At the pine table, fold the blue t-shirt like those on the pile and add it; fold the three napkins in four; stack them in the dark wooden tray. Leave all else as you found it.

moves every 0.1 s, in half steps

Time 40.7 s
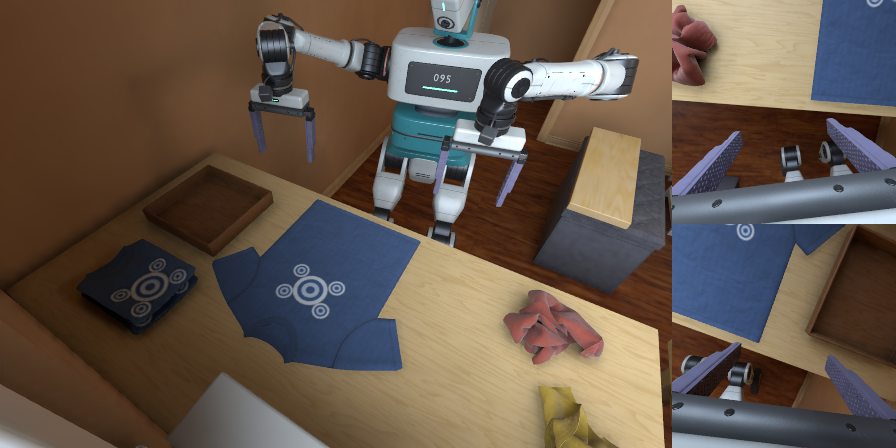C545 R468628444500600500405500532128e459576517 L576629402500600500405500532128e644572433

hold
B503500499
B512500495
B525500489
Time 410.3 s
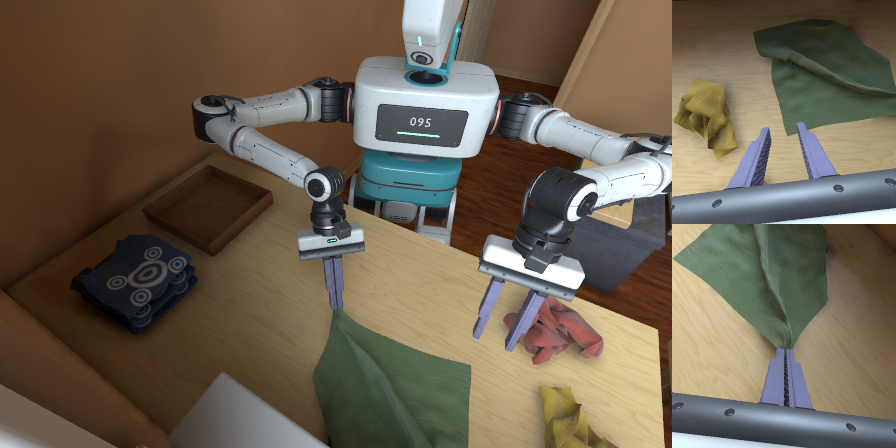C545 R501660350508590458402499480002e435590422 L566637318486594469410500543041e641588376

R498500504503500499500
hold
R500500500500500500500
hold
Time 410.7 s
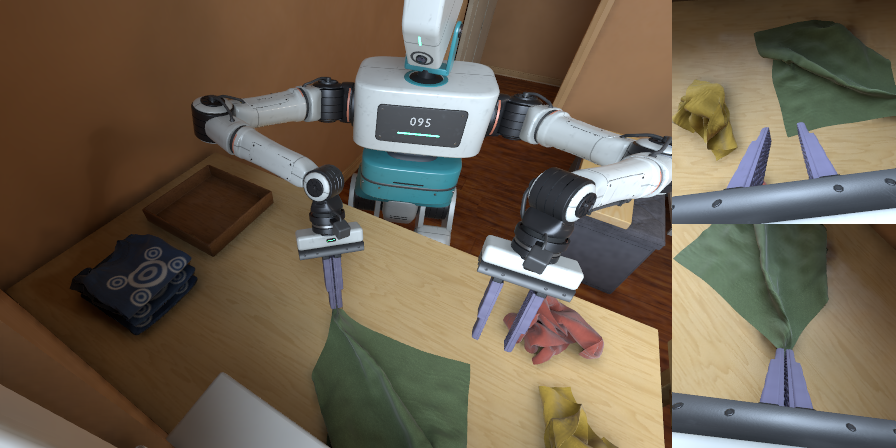C545 R501660350508591458402500480002e435590422 L566637318486594469410500543041e640588376

hold
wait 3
L501500503
hold
L500498500
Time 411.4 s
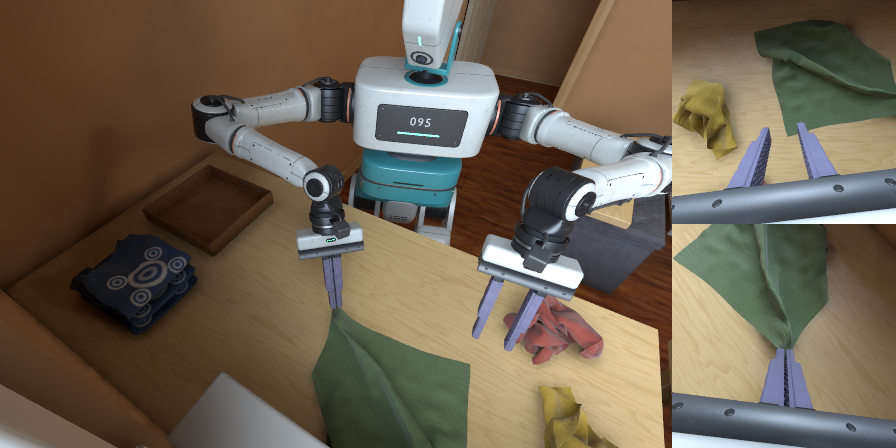C545 R501660350508591458402500480002e435590422 L566637319486594469409500543041e641588376

hold
hold
L497510501500506500500
L496522503500512500500
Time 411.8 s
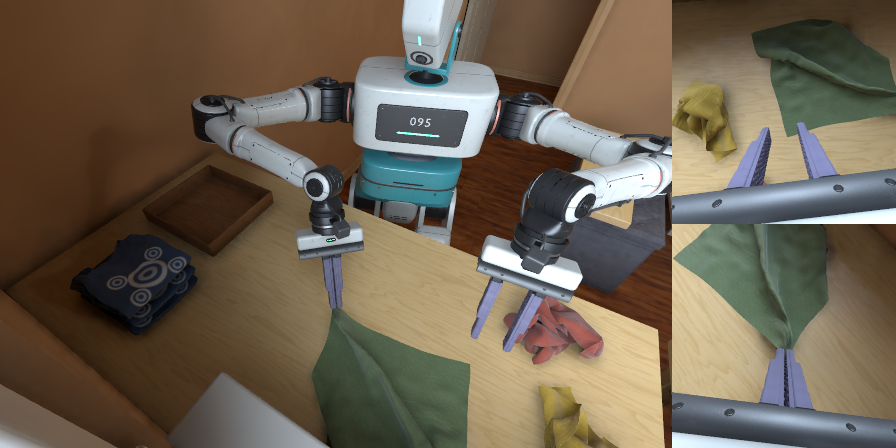C545 R501660350508591458402500480002e435590422 L566638319485594469411500545041e641588376

L495538504500520500500e511514501
L492550502500526500500
L492556502500528500500
L492558502500530500497
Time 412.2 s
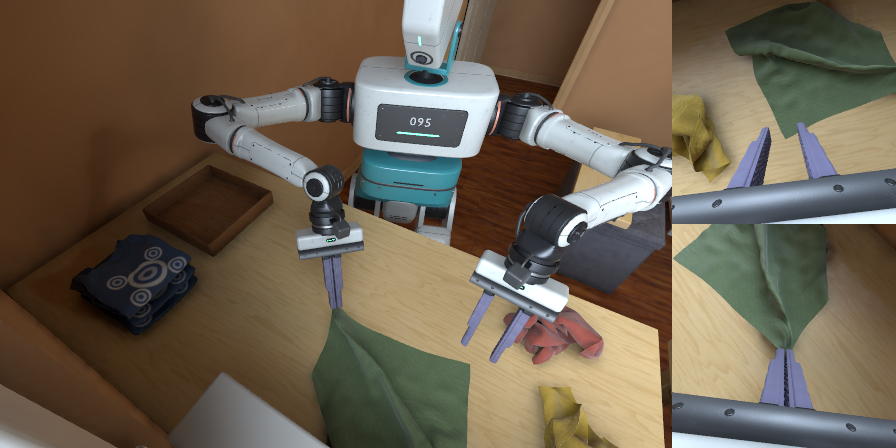C545 R501660350508591458402500480002e435590422 L564649320479594473422500562041e643593376

L492556502500530500500
L493556501500526500500
L493556496500518500500
L490552493
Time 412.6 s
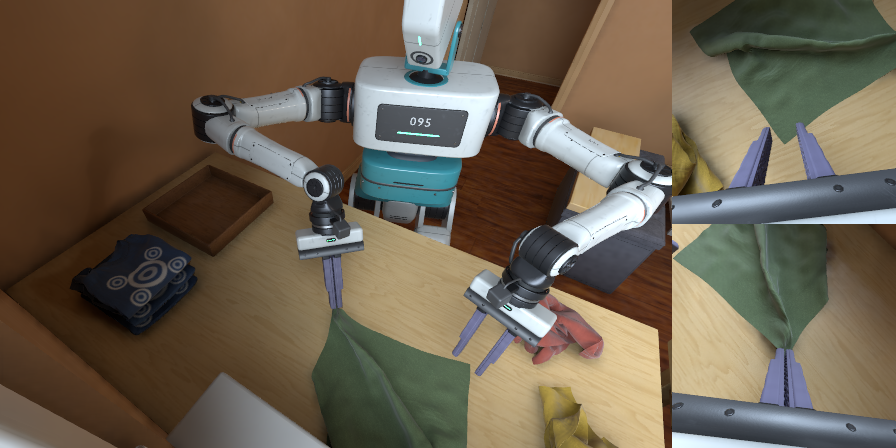C545 R501660350508591459402500480002e435590422 L563662319475594477433500575038e643600375

L490544493499502502500
L494538494
L497528496500500500500
L498518499
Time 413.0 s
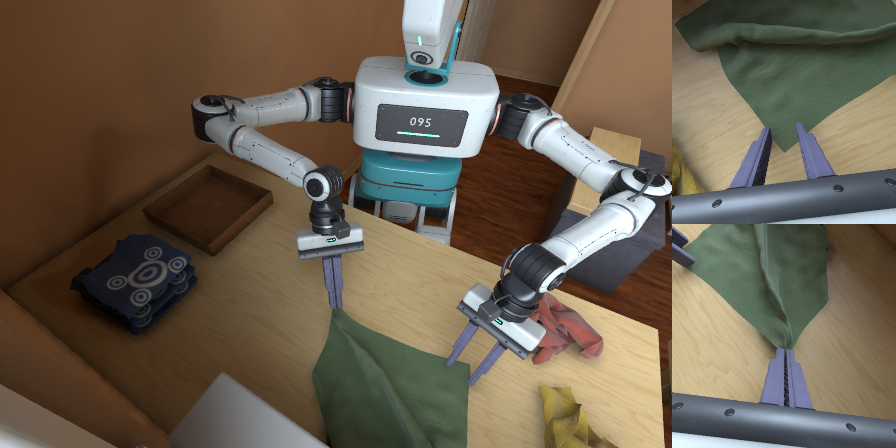C545 R501660350508591459402500480002e435590422 L561669318474594477434500575038e641604375

L498510499
hold
hold
L500504500500500500490
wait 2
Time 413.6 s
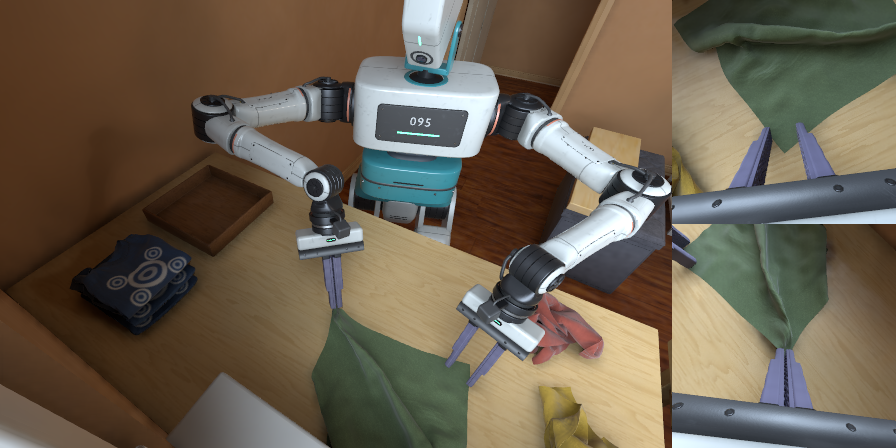C545 R501660350508591458402500480002e435590422 L561669318474594477434500575038e641604375

hold
L502504501501500498497
hold
hold
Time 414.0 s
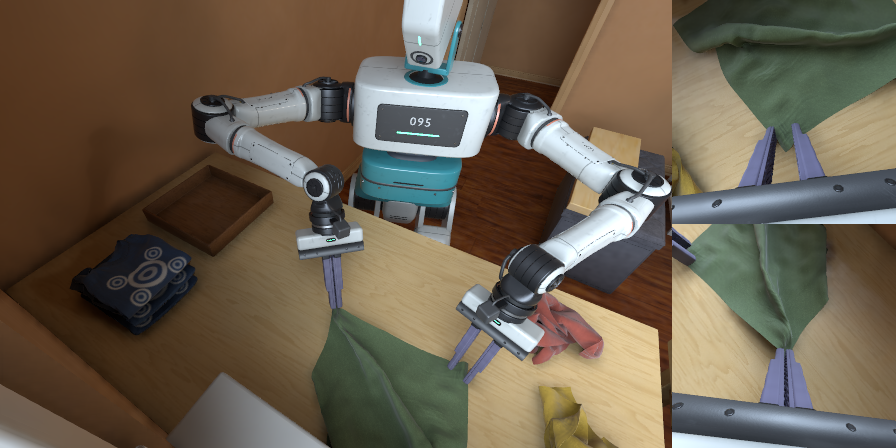C545 R501660350508591458402500480002e435590422 L561669318474594477434500575025e641604375

L502504501500498500492
hold
hold
hold
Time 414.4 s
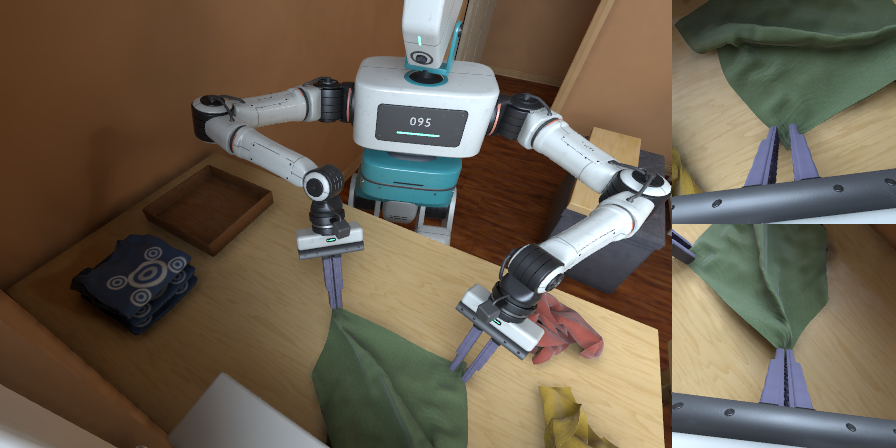C545 R501660350508591458402500480002e435590422 L561669318474594477434500575017e641604375

L502504501501500498492
L502504501501500498492
L502504501500500500495
hold
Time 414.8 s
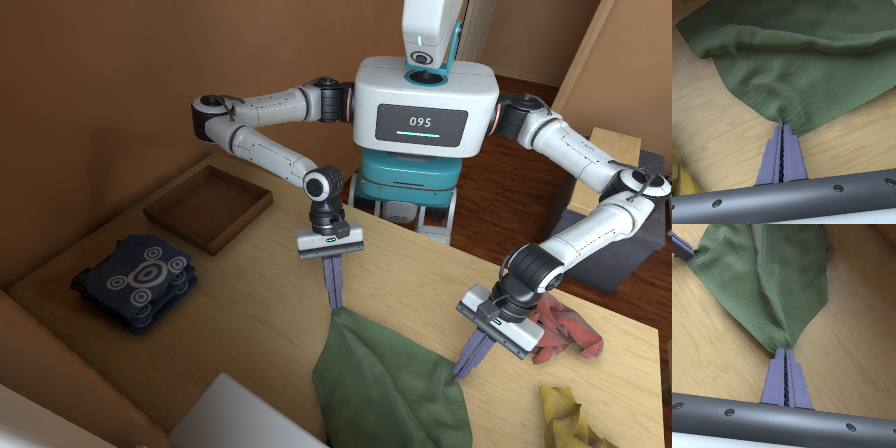C545 R501660350508591458402500480002e435590422 L561669318474594477434500575002e641604375

hold
hold
R500496500 L503492504
R501488503500498500500 L502476508501498498500
R502474505e499482506 L502450513501496498500
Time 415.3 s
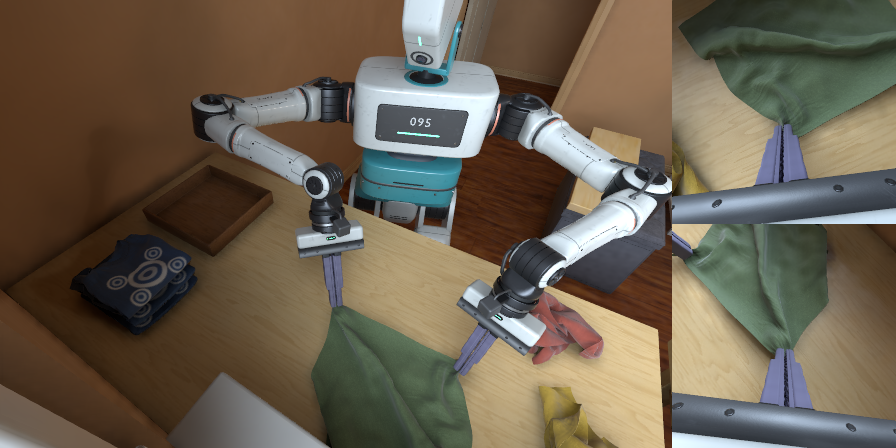C545 R501658350509591459402500479002e434590422 L561666319475594477433500574002e642603375

R501464507500498500500 L506434519504494497500
R502458510500496500500 L506428523504492497500
R502456510500496500500 L505428525504492497500
R503452511502496501500 L506428526504494497500
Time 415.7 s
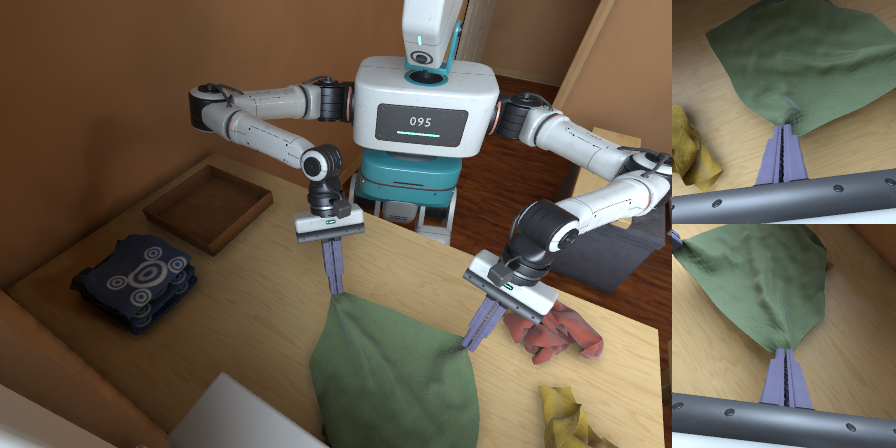C545 R501649353510591459403500477002e434586424 L562650324478595478429500570002e643596376

R502448513502496501500 L507430529504494497500
R501442514502494501500 L506432531501494498500e504458509
R502438517504494500500 L507432533501496498500
R502434517504494500500e503468511 L509432534503496499500
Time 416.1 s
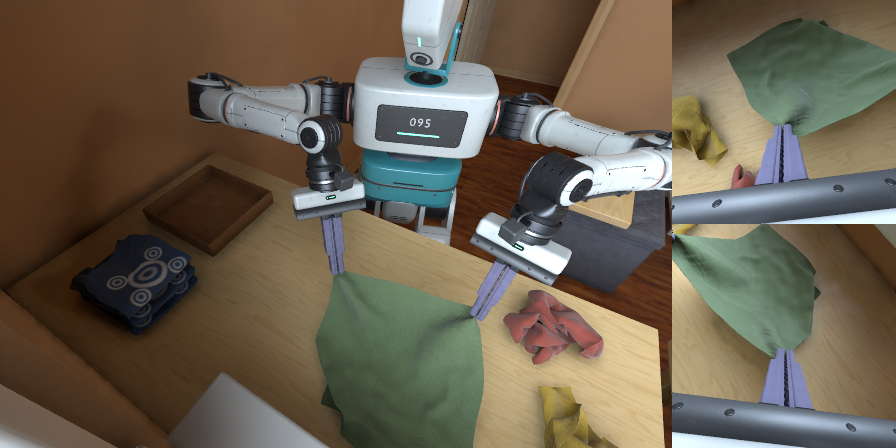C545 R501635356511592461404500472002e434581427 L564634331480595478426500567002e644587378

R504430518502494501500 L511434535503494499500
R503430520502494501500 L510436537502494496500
R502430522504496502500 L509436539502494496500
R502432522504496502500 L507436538503494499500
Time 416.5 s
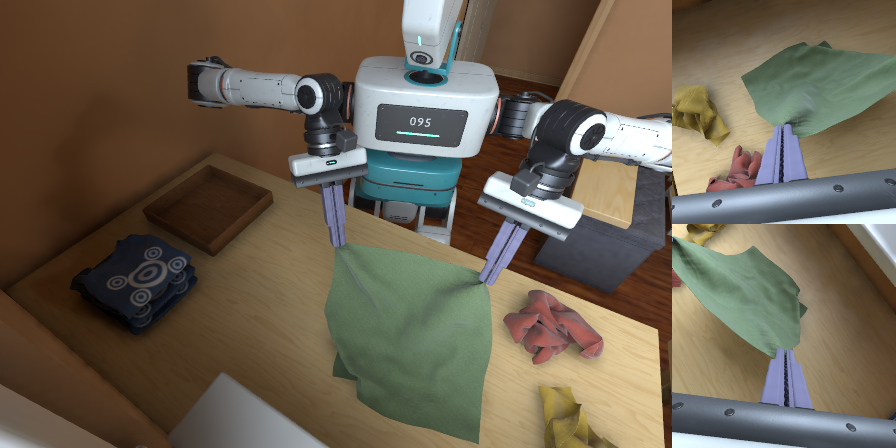C545 R502620361512592463405500469002e435574429 L566619340482596478423500564002e645580380

R502432522504494500500 L509436539503494499500
R502434522503494499500 L506436540503496499500
R501436523502496501500e510470512 L505436541503496499500
R500438525502496501500 L505436541504496497500
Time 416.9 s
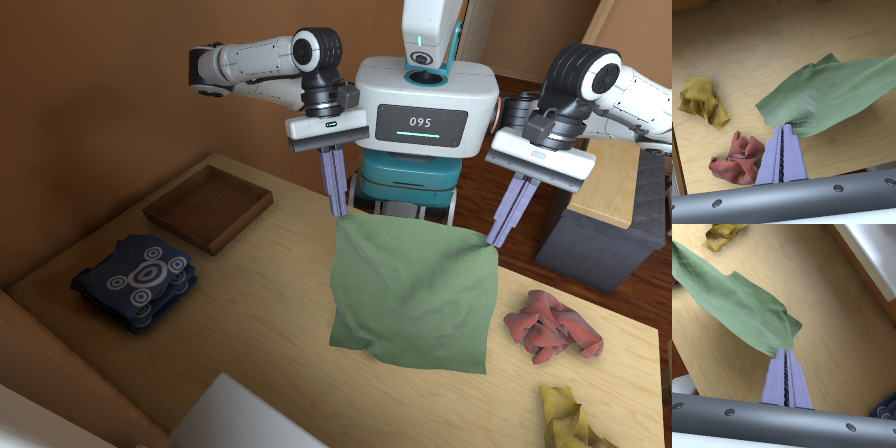C545 R502605366513593466406500465002e437569431 L568605349483596479421500561002e644573382

R500438525502494501500 L505436541502496496500
R499438527504496502500 L502438544501496498500e492458519
R499440527504496502500 L502442544503496499500e497446530
R500448525502496501500 L503450538503496499500e498448533
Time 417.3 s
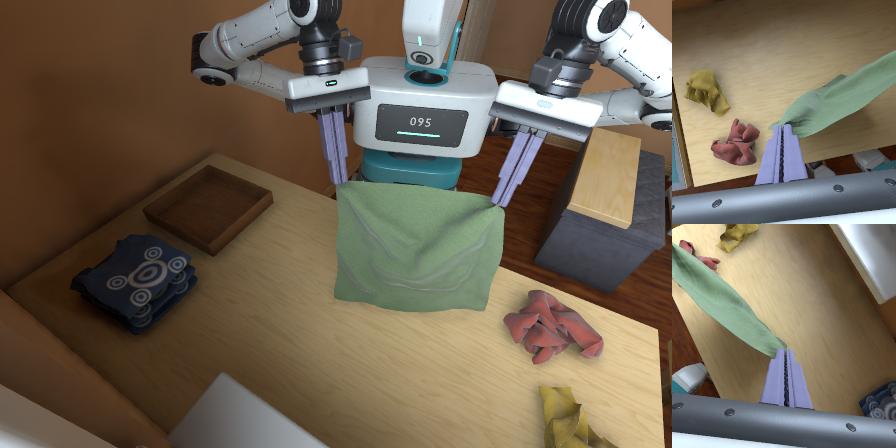C545 R502591372513594468408500461002e439563433 L568592358486597480419500558002e642563387

R498460521 L500458530503496499500e497458530
R499470515502498501500 L499470522e496472520
R500480509 L500480516500498500500
R500490504500498500500 L501490507
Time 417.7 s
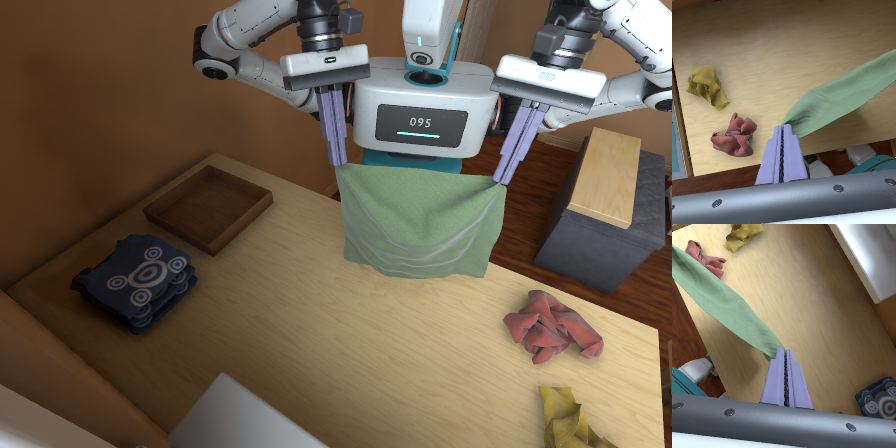C545 R502585375513594469408500460002e440560434 L568586363486597480417500556002e642556392

hold
hold
hold
B499500499
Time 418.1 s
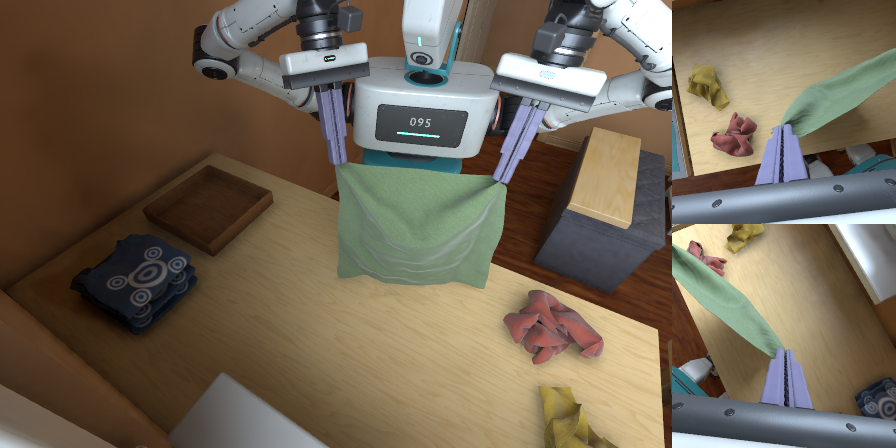C545 R502585375514594469408500460002e440560434 L568585363486597480418500557002e642556392

B499500492
B500500480
B501500465
B500500452
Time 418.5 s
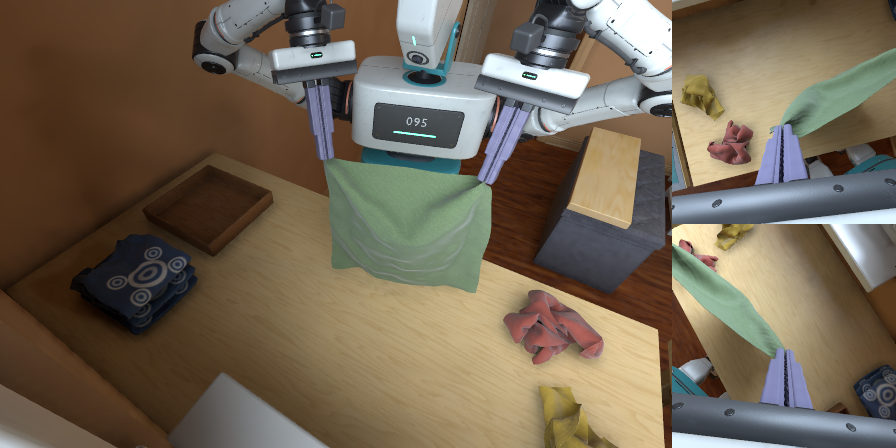C545 R494585380511594468406500467002e438560441 L560585362485597481422500563002e637556387

R499500502 L497500501 B500500442
R498500504 B500500435
B500500431
B500500429
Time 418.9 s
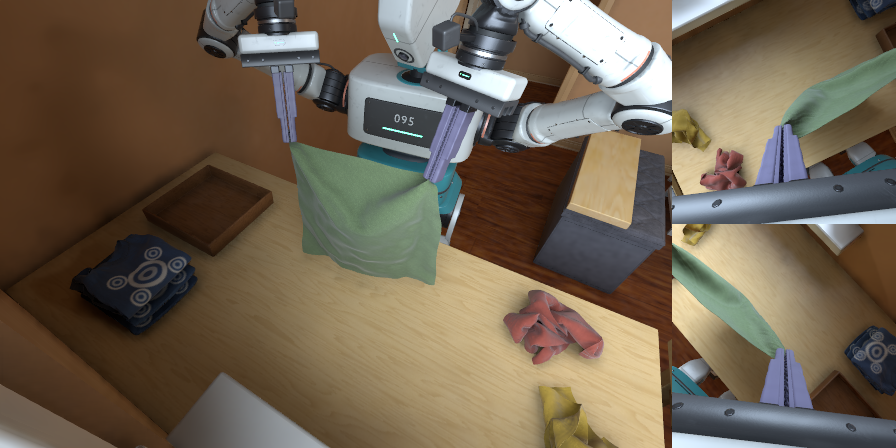C545 R477585395504594466401500487002e435561465 L537585364481597485437500577002e619556373

B500500431
B500500436
B500500444
B500500454
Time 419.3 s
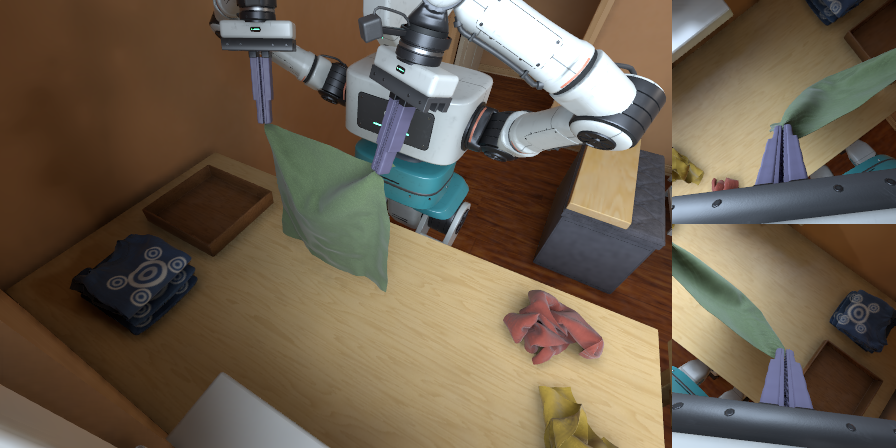C545 R464585411498594466400500506002e436561490 L517585370479597488452500588002e598556362

R501500498 B500500467
B500500481
L503500499
R501500498
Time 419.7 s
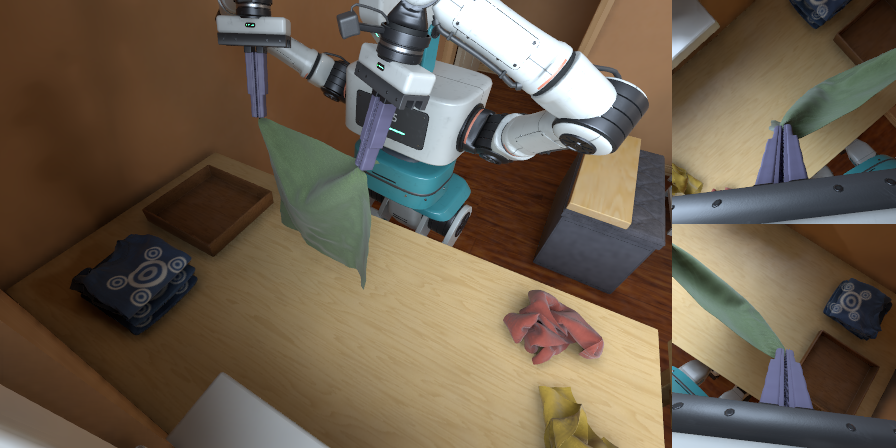C545 R461585416496594466401500511002e437561498 L513585372478597489457500590002e590556360

hold
hold
R500500500
hold
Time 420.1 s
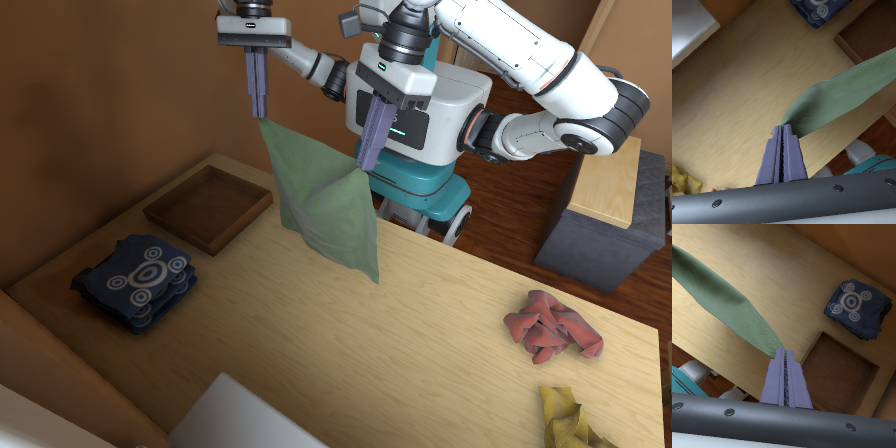C545 R461585415496594466401500511002e437560497 L513585372478597490457500590002e591556360

hold
hold
hold
hold
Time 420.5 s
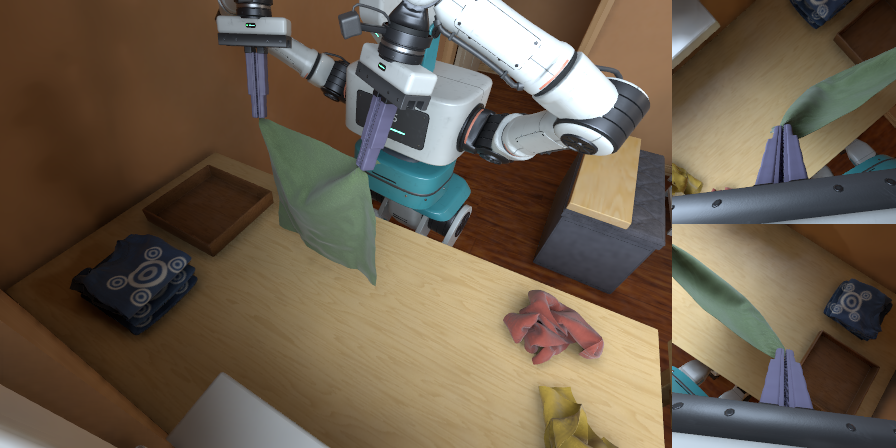C545 R461585415496594466401500511002e437560497 L513585372478597490457500590002e591556360

hold
hold
hold
hold
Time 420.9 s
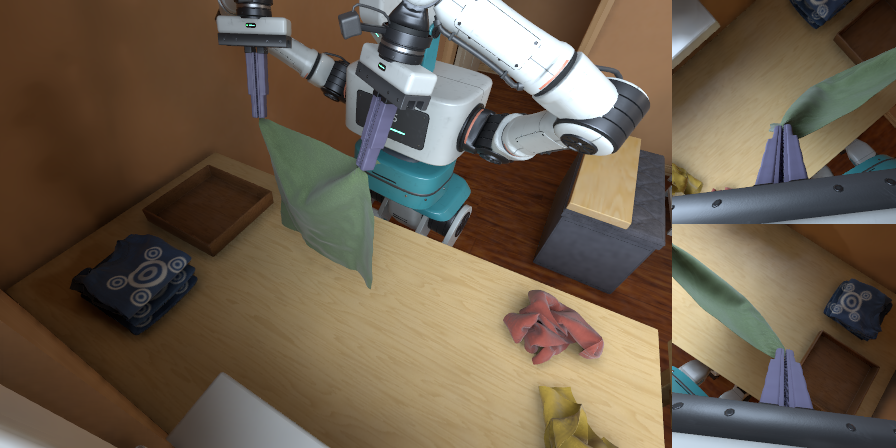C545 R461585415496594466401500511002e438560497 L513585372478597490457500590002e591556360

hold
hold
hold
hold
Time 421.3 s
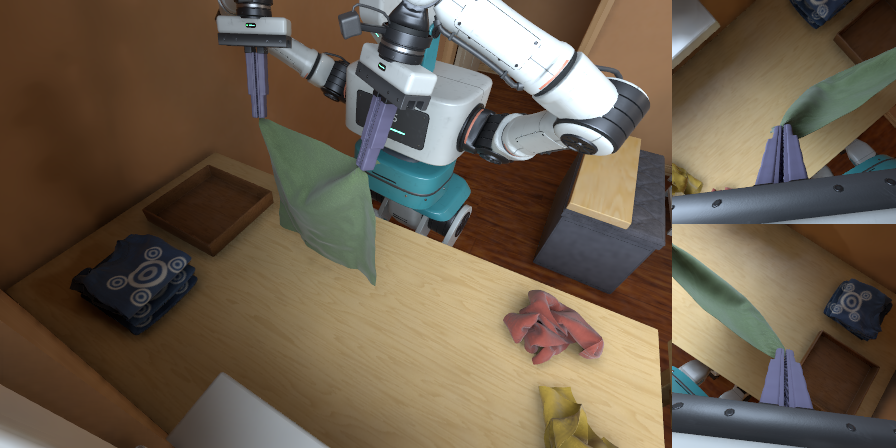C545 R461585415496594466401500511002e437560497 L513585372478597490457500590002e591556360

hold
hold
R504500505500498500500 L505500507500498500500
R508500511 L514500516
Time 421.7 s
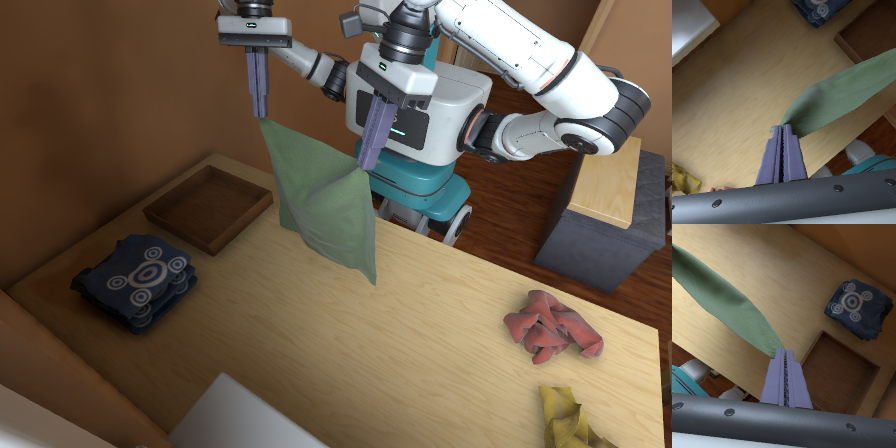C545 R462585416497594466401500510002e437561497 L514586373478597489456500590002e591556360

R513500518503496499500 L526500528501496498500e520486509
R519500524504492500500 L533500536502492496500e529478518
R520500526504490500500 L536500539502490496500e526480516
R522502527504492500500 L535500541502492496500e521488511
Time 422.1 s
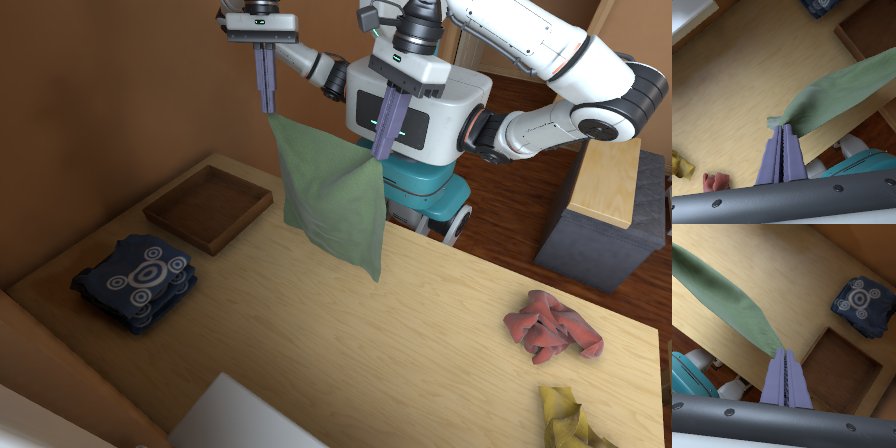C545 R466585421498595468400500504002e437561499 L521586381480597489451500587002e596553363

R522504527504492500500 L535502541502492496500
R522502527504492500500 L536504542502492496500
R522502530505492498500 L534504543502492496500
R522506530505492498500 L534504543502494496500
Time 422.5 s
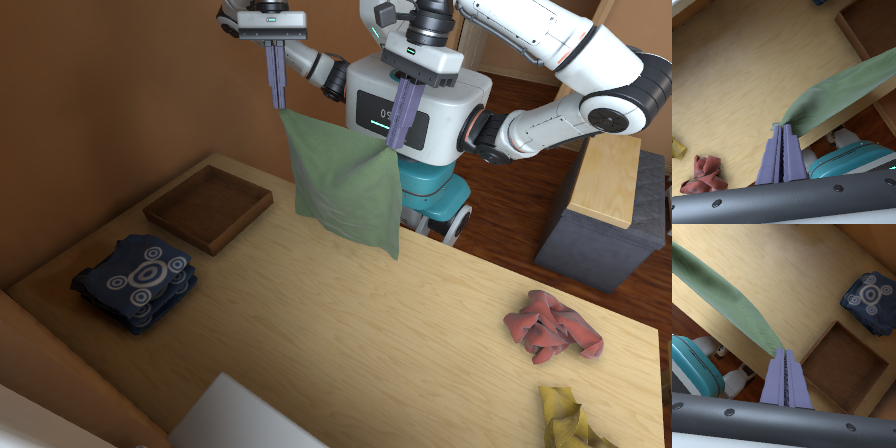C545 R471586428500596472400500498002e437561501 L528586390483598488445501584002e600551365

R522510530503494499500 L534508543504496497500
R520514526503496499500 L531516539504496497500e519494508
R513526514504496500500 L519526524502494496500
R503536499503496499500e494510508 L507534504
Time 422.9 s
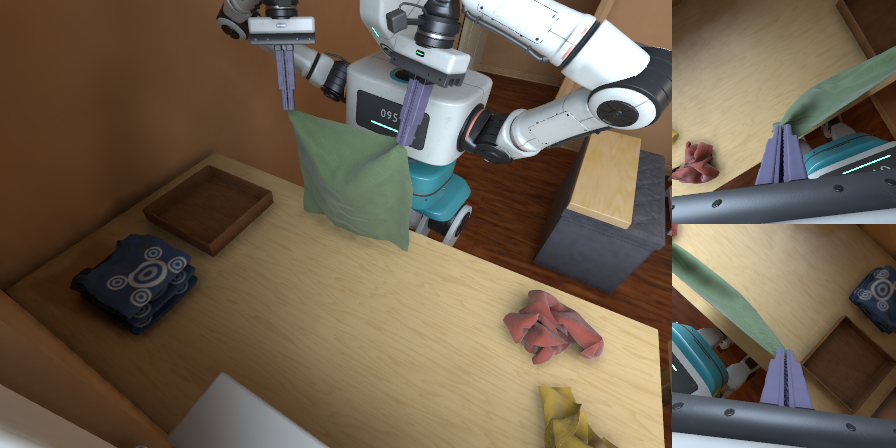C545 R474591432501596473400500495002e436562504 L534591397485598489442501582002e603549366

R489538483 L491536484503498499500
R482534470498498499500 L482534470
R479534464 L479534464
R477532463497500501500 L477532463
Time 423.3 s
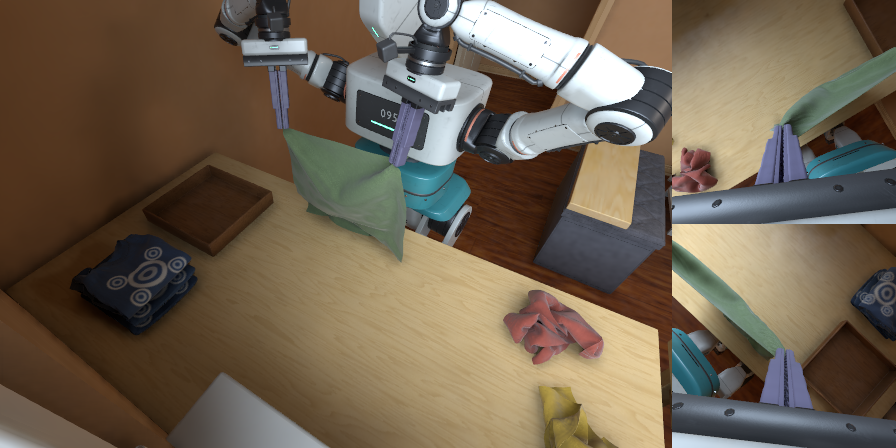C545 R470599425502596473400501494002e434566502 L530599391486599490442500581002e602554362

R477530463 L478530461
R477528463496500500500 L476528460e495514488
R476528460496500500500 L476528460
R475530462496500500500 L477530463
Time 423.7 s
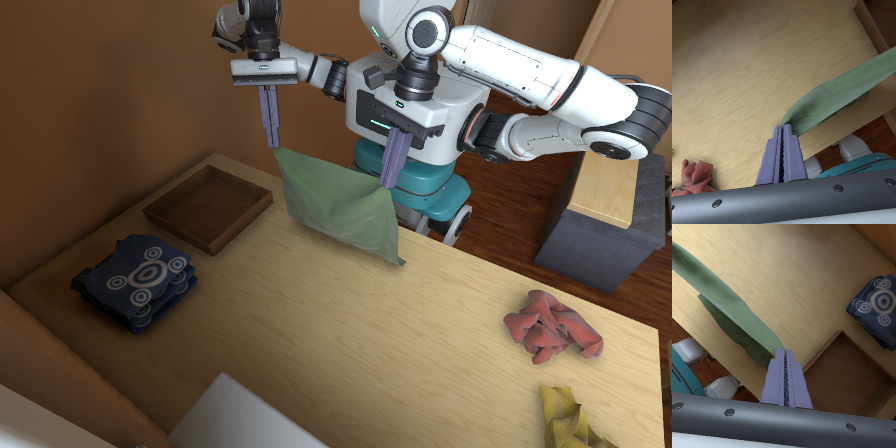C545 R465605417502596470400500493002e432569499 L525605382486599490442500581002e601558359

R478530461496500500500 L477532463
R479532464496500500500e495512493 L477532463497498501500
R478534465495498502500 L477532463496498503500
R476532464495498502500 L479532464
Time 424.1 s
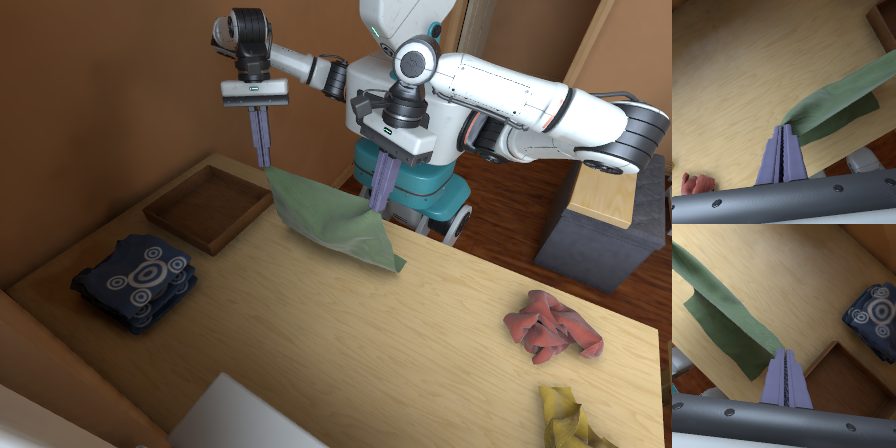C545 R461612410502595468400500493002e431573496 L520612374485598489441500581002e599562356

R479532464496500500500 L479532464498498504500
R479534464496500500500 L479534464e498514492
R479536466496498500500 L479534466
R479534466496498500500 L478536465498498504500
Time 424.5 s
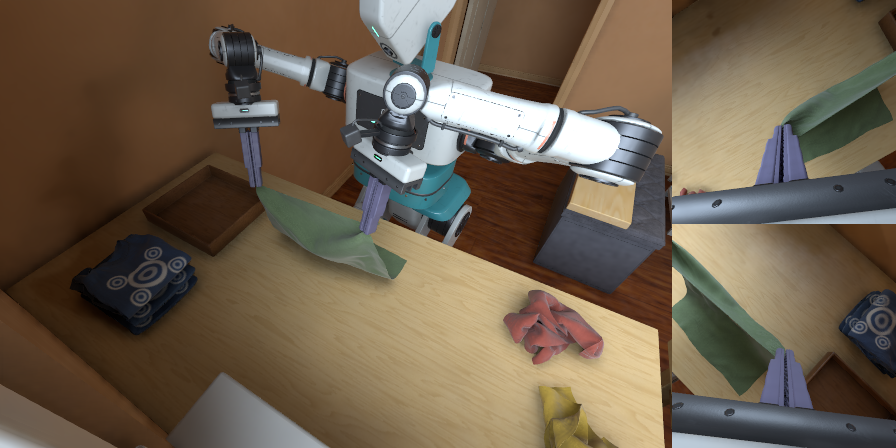C545 R456620401503594465400500492002e430577493 L515620366484598488441500580002e598566354

R479534464496498500500 L478536465e491528486
R479536466496500500500 L480536465496498503500
R479538466496500500500 L481536467
R481536467496498500500 L480536469498500504500
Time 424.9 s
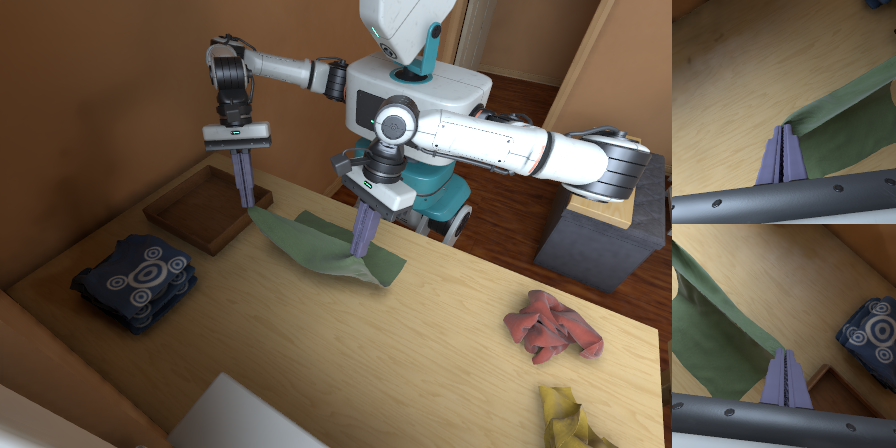C545 R451629393504592462400500491002e429581489 L511628358482597486440500580002e596571351

R483532473496498500500 L483532473
R486526479 L487526477499498502500
R491518484497500501500e499504497 L491518484
R494512490497500501500 L494512490
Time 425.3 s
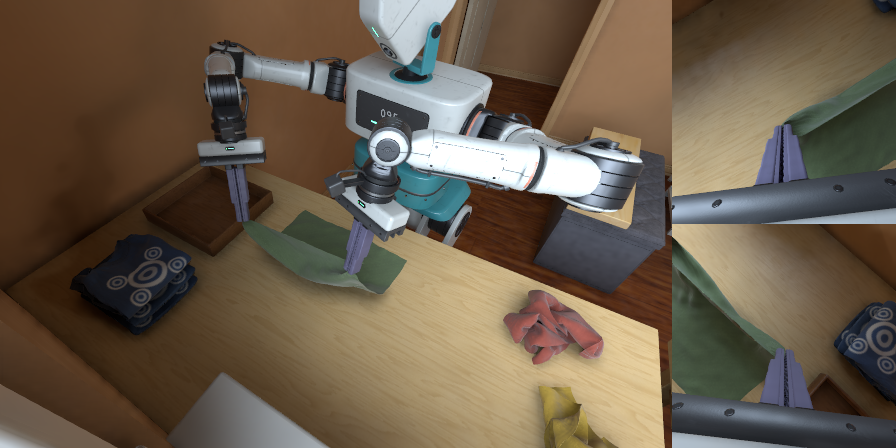C545 R449634388504592460400500490002e428584487 L508634353481597486439500579002e595574350

R496504495 L497506496
R498502499 L498502499
hold
hold
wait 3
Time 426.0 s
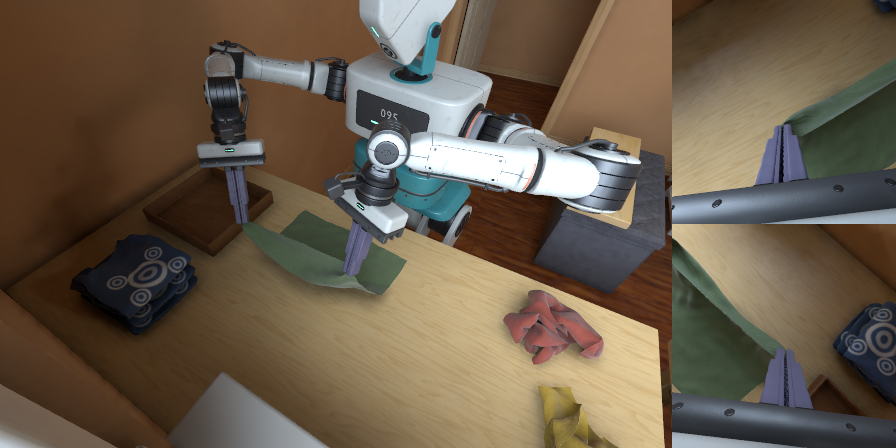C545 R448634388504591460400500490002e428584487 L508634353481597486439500579002e594575350

R506500506 L507500504
R511500513500502500500 L511500508
R520500522502502501500 L519500515501502498500
R528500528504502500500 L524500522502504496500
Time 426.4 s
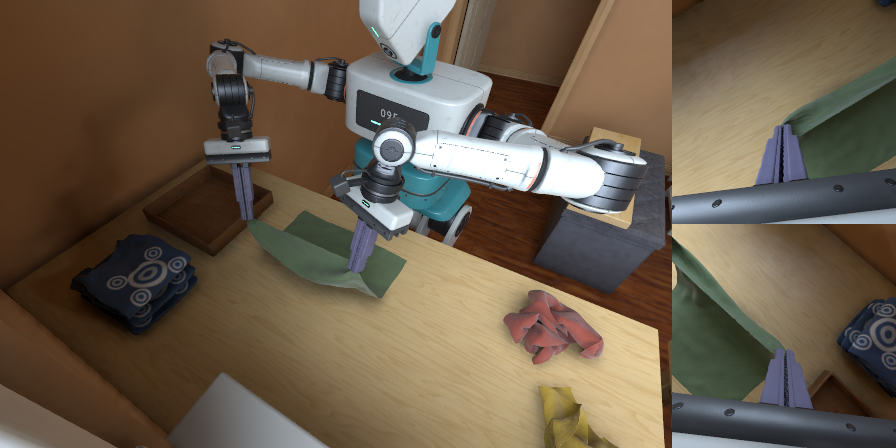C545 R452634391503592460400500491002e428584489 L511634356482597486440500580002e596575350

R532502533504504500500 L528502524502504496500
R532504533504504500500 L530504525502504496500
R530506534504502500500 L529506527504504497500
R530512534507500499500 L526510528505502496500e515498501
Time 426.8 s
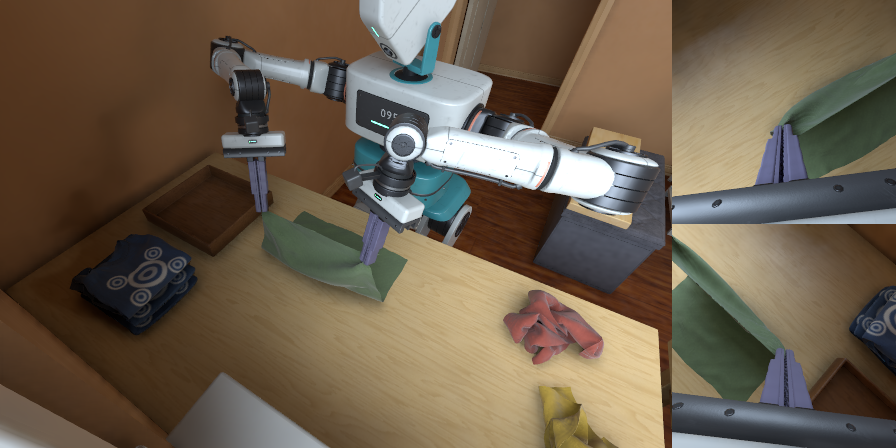C545 R458635399502593463400500494002e428583492 L517635361483598488442500582002e600576349

R529520531507500499500 L524518527503502495500e511498501
R525526529507500499500 L522526523503502495500
R523530528507500499500e500498504 L520532522503502495500
R522532527507500499500 L520532522502502496500
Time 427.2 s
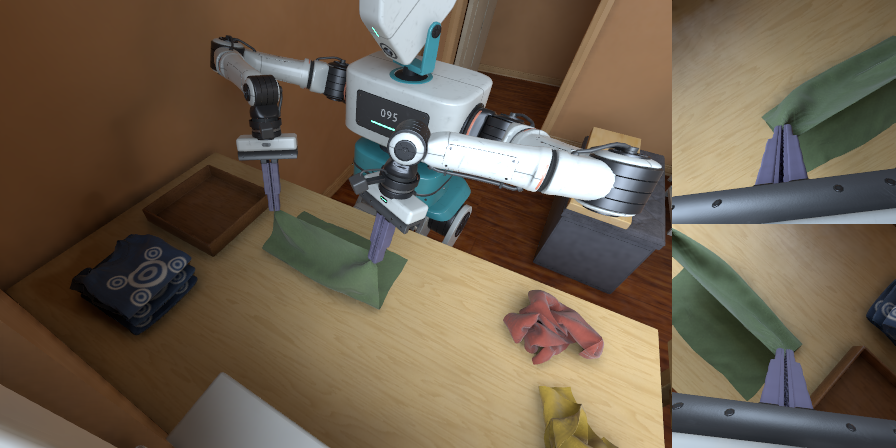C545 R463641405502595468400500494002e428583493 L521641366487599490443500582002e602576349

R520532526506500501500 L520532522504502497500
R520534526506500501500 L520532522504502497500
R520532526507498499500 L520532522502502496500
R520530526 L519530524
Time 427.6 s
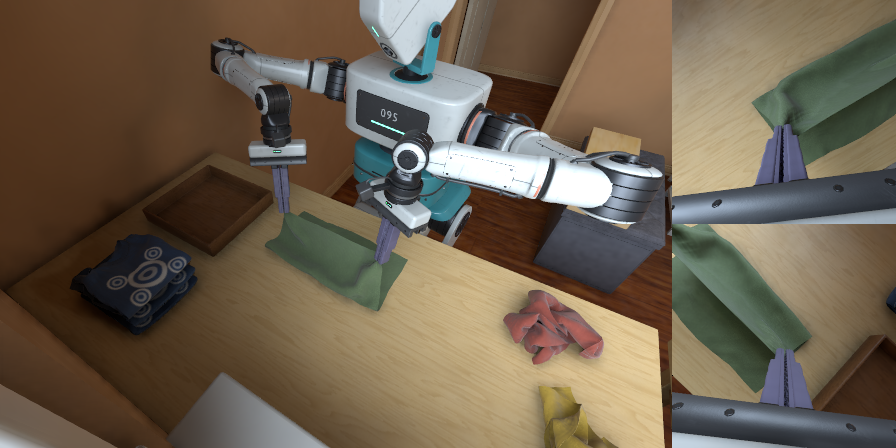C545 R468649412502596473400500493002e427585494 L526649372488599492445500583002e603579349

R520530526504498500500 L518530526502502496500
R520532526 L520532526
R520532526503498499500 L520532526501500498500
R519532528503498499500 L518532526501500498500
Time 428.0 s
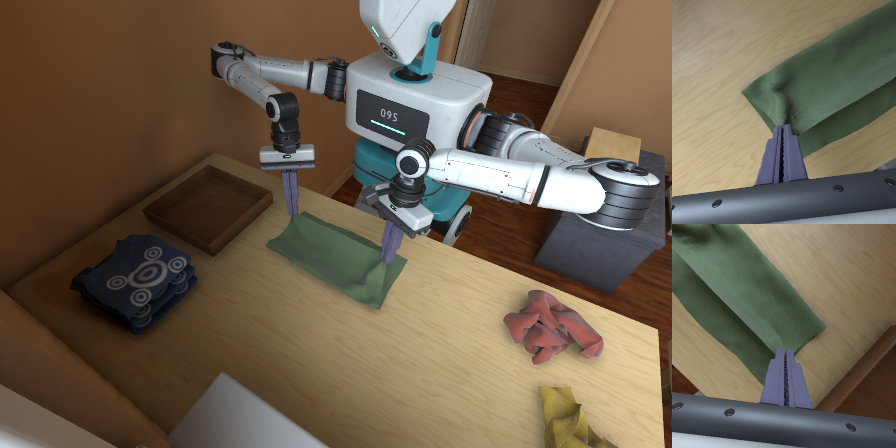C545 R472655417502597474400500492002e427587495 L530655377490599493445500584002e604581348

R519532528 L518532526502500496500e496504498
R518532526502498501500 L519532524
R518532526e499508502 L518532526
R519532524e499506502 L519532524
